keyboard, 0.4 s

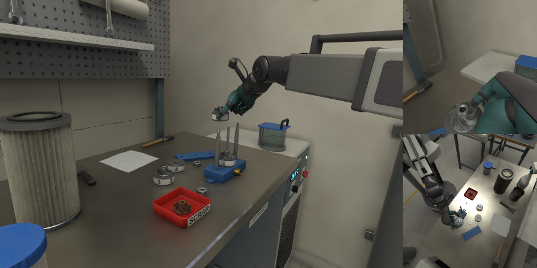R 74 137 772, -61 77 18, 29 1 96, 28, tips 14 13 122, 15 78 123, 7 33 70, -8 29 65, -17 31 57. Base. Camera 319, 1 26 96, 100 -4 0

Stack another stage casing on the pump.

> d20 r7 s60 e7 x15
